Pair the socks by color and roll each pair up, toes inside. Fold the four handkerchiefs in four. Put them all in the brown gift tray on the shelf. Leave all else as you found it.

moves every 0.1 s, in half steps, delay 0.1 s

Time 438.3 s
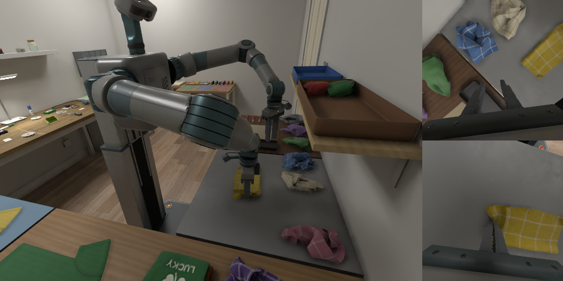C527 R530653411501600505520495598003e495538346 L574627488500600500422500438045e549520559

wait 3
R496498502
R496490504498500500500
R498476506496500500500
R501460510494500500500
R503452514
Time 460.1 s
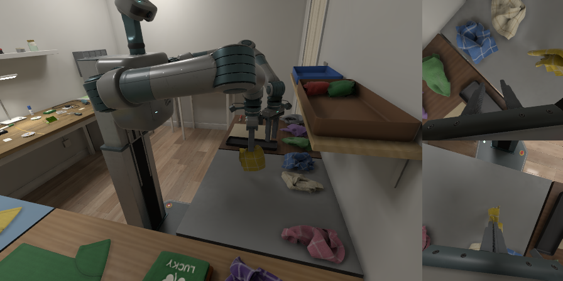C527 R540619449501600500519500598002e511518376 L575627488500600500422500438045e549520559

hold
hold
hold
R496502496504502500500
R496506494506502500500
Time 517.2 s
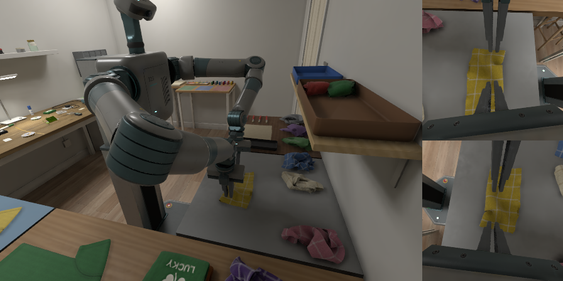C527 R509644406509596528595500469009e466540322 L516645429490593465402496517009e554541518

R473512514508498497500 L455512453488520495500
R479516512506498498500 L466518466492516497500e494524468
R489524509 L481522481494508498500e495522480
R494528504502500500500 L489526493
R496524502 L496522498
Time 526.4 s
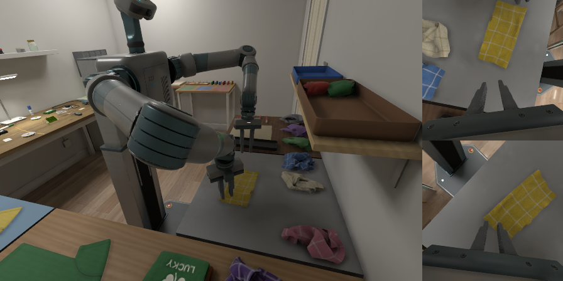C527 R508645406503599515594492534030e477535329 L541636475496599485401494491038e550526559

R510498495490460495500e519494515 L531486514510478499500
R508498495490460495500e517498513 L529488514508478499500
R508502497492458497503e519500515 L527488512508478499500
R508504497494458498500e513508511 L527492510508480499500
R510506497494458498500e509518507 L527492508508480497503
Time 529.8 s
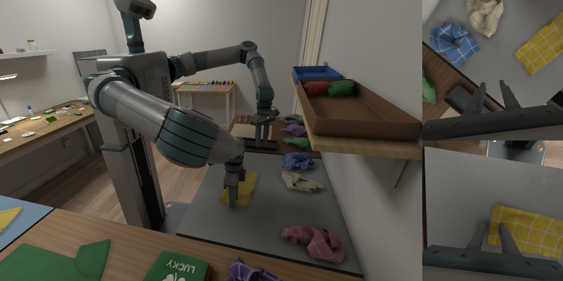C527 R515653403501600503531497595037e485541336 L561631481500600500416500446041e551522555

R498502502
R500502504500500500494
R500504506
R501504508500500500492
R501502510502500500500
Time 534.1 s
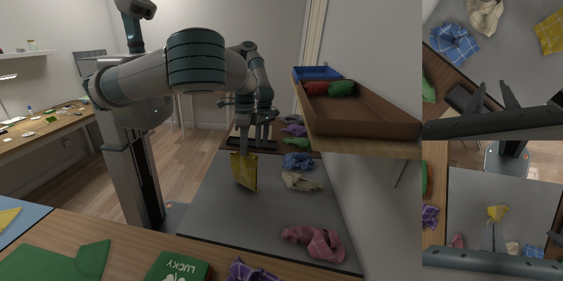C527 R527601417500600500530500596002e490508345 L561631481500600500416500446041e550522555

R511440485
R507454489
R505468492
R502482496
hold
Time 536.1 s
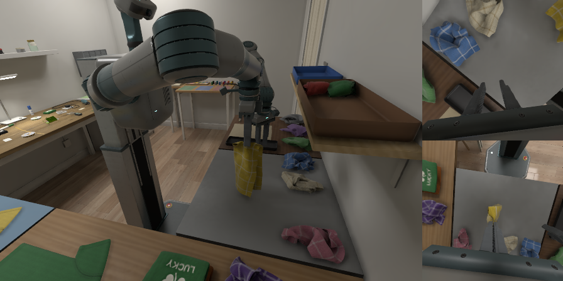C527 R529592414500600500530500596002e487503344 L561631481500600500416500446041e550522555

hold
R498498500
hold
hold
hold
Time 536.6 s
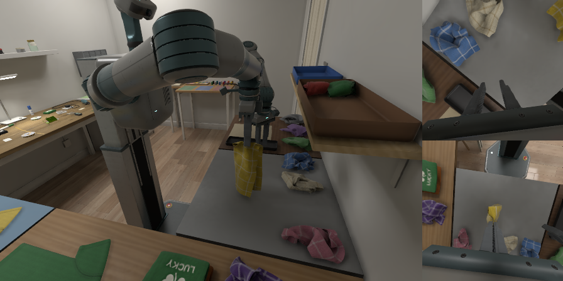C527 R529592414500600500530500596002e487503344 L561631481500600500416500446041e550522555

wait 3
R498492500 L498492500
R498482500e502484502 L498482500e502484494
R498470500e502470502 L498468500e502470494
R498456500e502458502 L498456500e502458494
R496446500e500454502 L498448500e502456498
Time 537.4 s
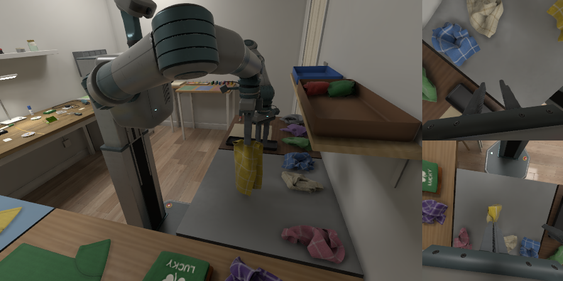C527 R529588414500600500530500596002e487499344 L561628481500600500416500446041e550517555

R498440500e500452500 L498442500e500452498
R498442500e500450500 L498442500e500452498
R498446500e502452500 L498444500e502452498
R496448500e502452502 L498448500e502452496
R496452500e504456502 L498450500e502456496
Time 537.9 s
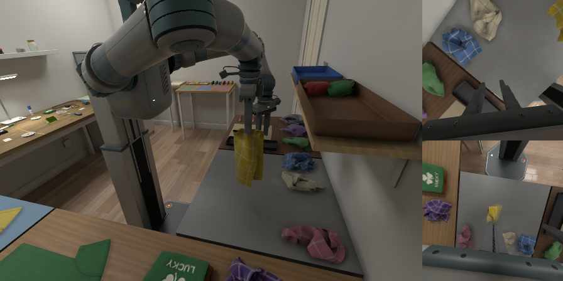C527 R529576414500600500530500596002e486487344 L561615481500600500416500446041e550505555

R496450500e502454502 L496450500e502454496
R498452500e502456502 L496452500e502456496
R498452500e502458502 L498452500e502458496
R498454500e502460500 L498454500e502460496
R498454500e504460500 L498454500e502460496
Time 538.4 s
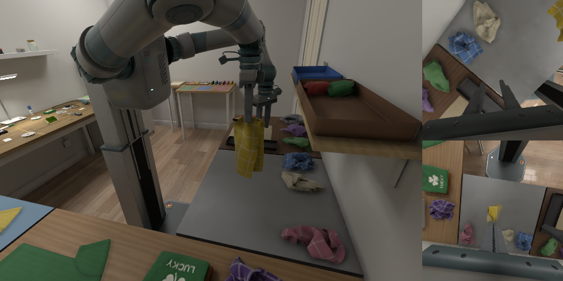C527 R529566414500600500530500596002e486477344 L561605481500600500416500446041e550495555

R498448500e502454500 L498448500e502454496
R498450500e502454502 L498450500e502454496
R496452500e502456502 L498452500e502458496
R496454500e502458500 L496454500e502458496
R498452500e504458500 L498452500e502458496
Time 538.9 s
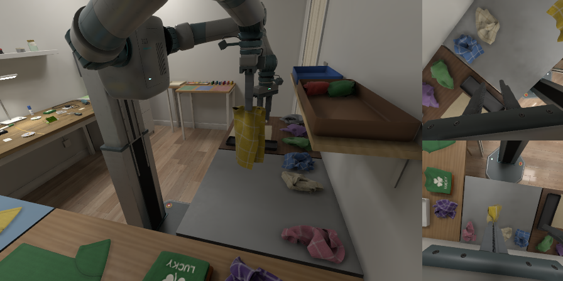C527 R529555414500600500530500596002e486466344 L561595481500600500416500446041e550485555

R498448500e504454500 L498448500e502452496
R498446500e504450502 L498446500e502452496
R496450500e504450502 L498450500e502452494
R496460500e504458502 L496460500e504458494
R496472500e504472502 L496472500e504472494
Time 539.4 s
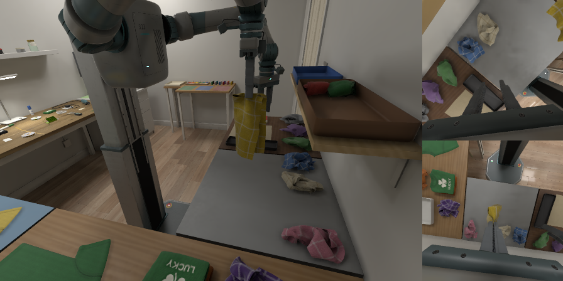C527 R529544414500600500530500596002e486455344 L561584481500600500416500446041e550473555

Re504488502
hold
hold
hold
R498496500
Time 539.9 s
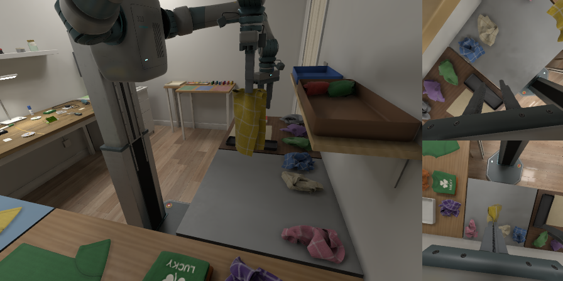C527 R529542414500600500530500596002e487453344 L561581481500600500416500446041e550472554

hold
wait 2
R498492498
R500484496
R499468492
R501454488
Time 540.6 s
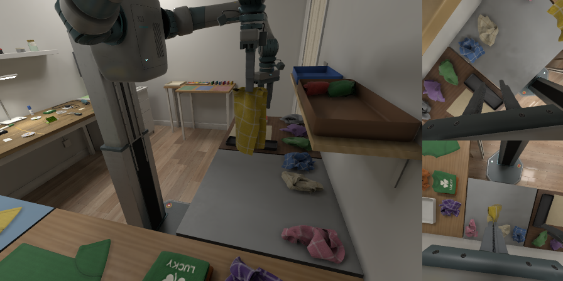C527 R530540414500600500529500596002e486452343 L561581481500600500416500446041e550471555

R503438482500500498500
R504426478
R504418474500500498500e471462492
R506414473
R508412473498500498500
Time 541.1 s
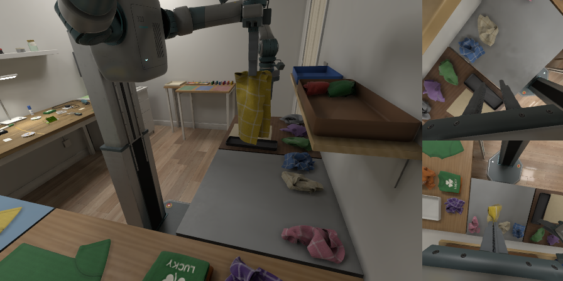C527 R531524409502600500530500596002e480445341 L561581481500600500416500446041e550472555

R508412475498500498500
R512412473498500496500
R516414473e480468501
R520416470e484468505
R522418470498500496500e486470507
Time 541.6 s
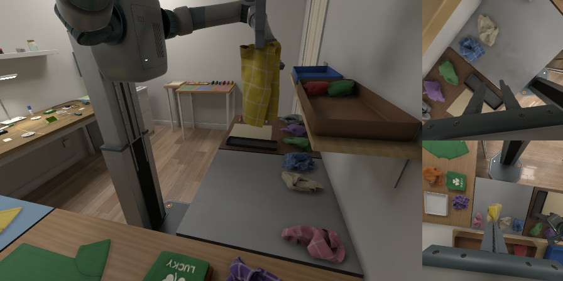C527 R535505403503600499530500596002e474437341 L561581481500600500416500446041e550471555

R526418470e491474509
R528418470498500494500e493476511
R530420472e497476514
R530422472498500496500
R536430469498500496500
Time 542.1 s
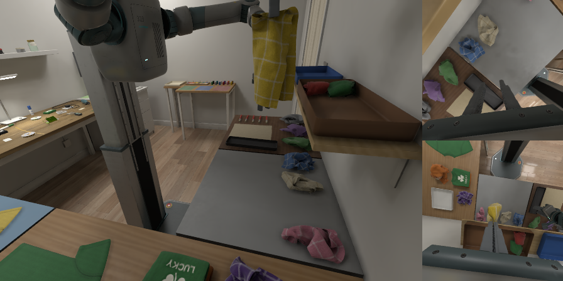C527 R541487396506600499529500596002e472431343 L561581481500600500416500446041e550471554

R542440469
R554454468498500496500
R562466467
R572482467
R578490466e545508541
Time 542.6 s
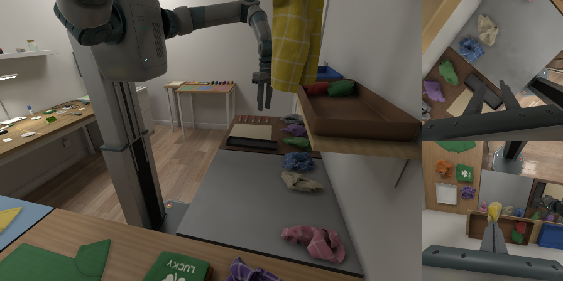C527 R554478389508600498529500596002e477430348 L561581481500600500416500446041e550471554

R580496468498500496500
R580496466
R578500466
R578506468
R576516470500500500500
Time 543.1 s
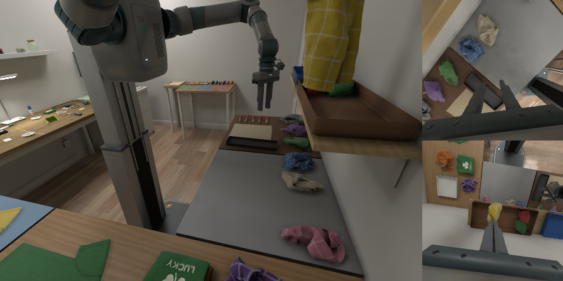C527 R571477382508600498529500596002e485432356 L561581481500600500416500446041e550471555

R570526475
R559540480500502502500
R545550485500500504500
R529554488500500504500
R516550493
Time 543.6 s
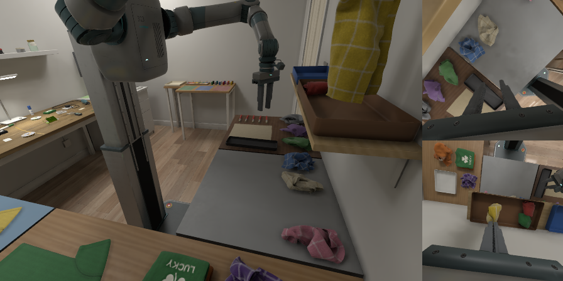C527 R586486377505600499529500596002e499441369 L561581481500600500416500446041e550471555

R504538496
R498524498500500500500
R496512498
hold
hold
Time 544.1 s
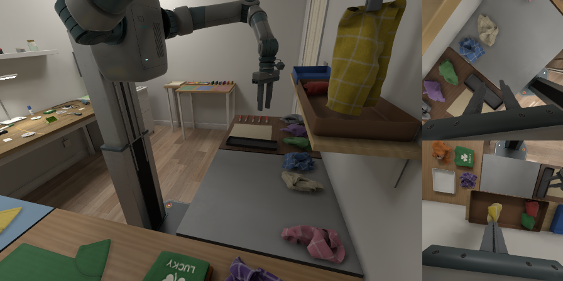C527 R587492376505600499529500596002e500444368 L561581481500600500416500446041e550471555

hold
L498498500
hold
hold
R492498501
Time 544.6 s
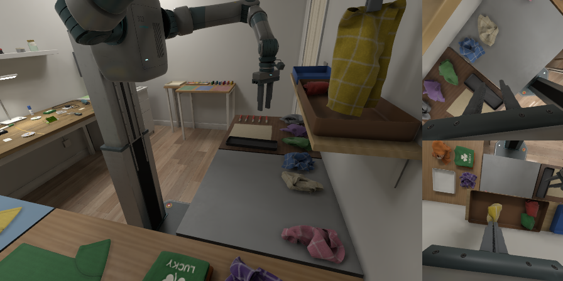C527 R587492376505600499529500596002e500444368 L561581481500600500416500446041e550471555

R492498501
hold
hold
hold
hold
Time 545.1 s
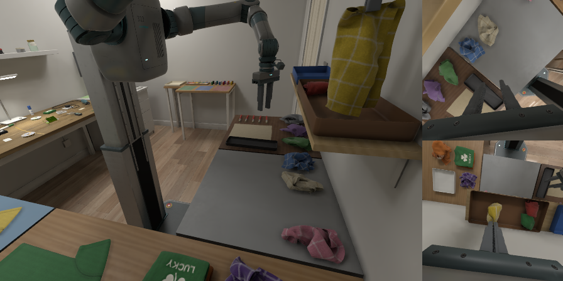C527 R587492376505600499529500596002e500444368 L561581481500600500416500446041e550471555

R494498500
R494500500
R492506501
R492516501500500502500
R490526501
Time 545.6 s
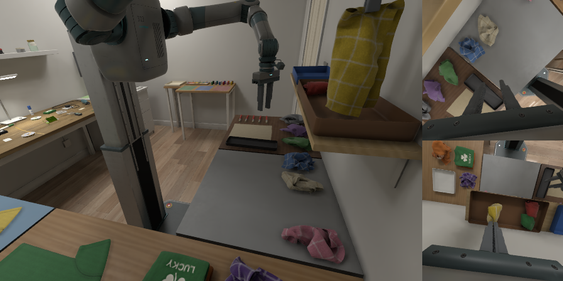C527 R586493377505600499529500596002e499444367 L561581481500600500416500446041e550471555

R488532497
R485534489502502502500
R482530477
R482526469504500500500
R481520463504500500500
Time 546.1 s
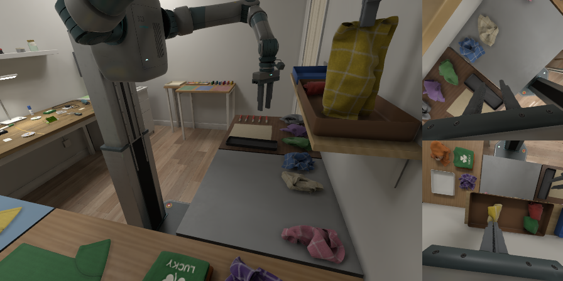C527 R584501374503600500530499595002e498448361 L561581481500600500416500446041e550471555

R481518459506500498500
R481518459e486512473
R481518459504500498500
R483520461504500500500
R485524465504500500500
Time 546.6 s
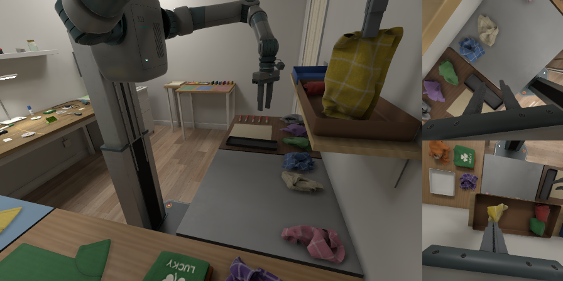C527 R581505364505600503530495595002e493450353 L561581481500600500416500446041e550471555

R486530469504500500500
R486534471
R486538473502500500500
R488538473502500500500
R488536473502500500500
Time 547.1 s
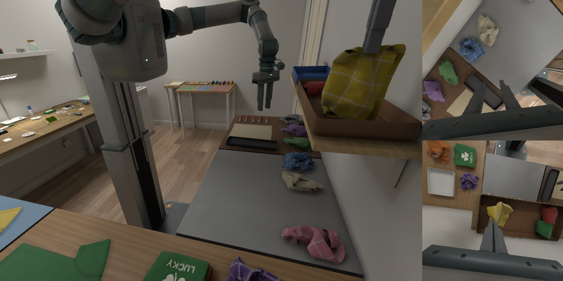C527 R579513358505600506530493595002e490455347 L561581481500600500416500446041e550471555

R488536473504500500500
R488538475
R488538473
R488536475502500500500
R486534477
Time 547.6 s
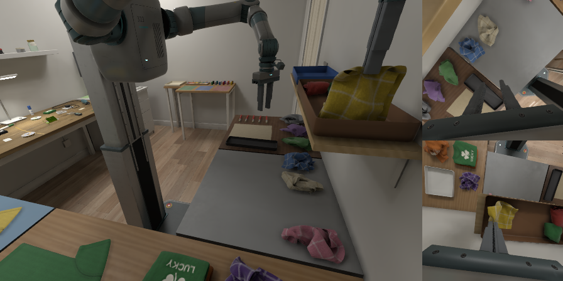C527 R577522351505600508530491595002e488460342 L561581481500600500416500446041e550471555

R488528479502500500500
R491520485502500500500
R493512492
R496504498
hold
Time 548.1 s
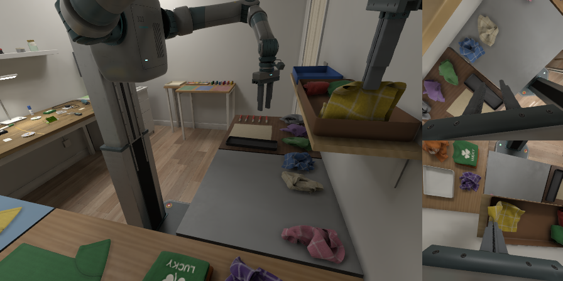C527 R576526348504599509530490595002e487463340 L561581481500600500416500446041e550471555

hold
hold
hold
R498498502
hold
R498498504
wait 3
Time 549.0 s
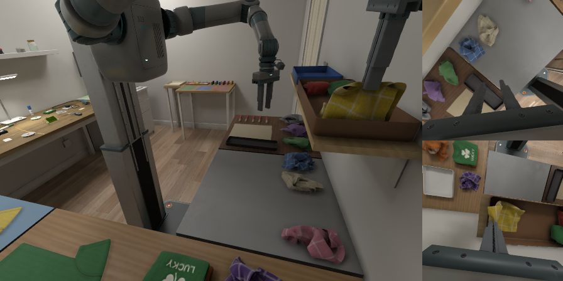C527 R576527348504599509530490595002e487463340 L561581481500600500416500446041e550471555

hold
R498492504
R499486508
R501474518498500500500
R504466526496500500500
R506454534494498498500
R509448535494498498500
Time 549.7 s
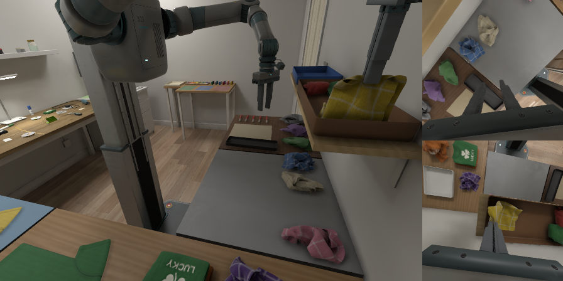C527 R577522351504600508530491595002e488460343 L561581481500600500416500446041e550471555

R509444537494500500500
R511444539494500500500
R511446541494500500500e527468546
R511446543494500498500e527466546
R511450545
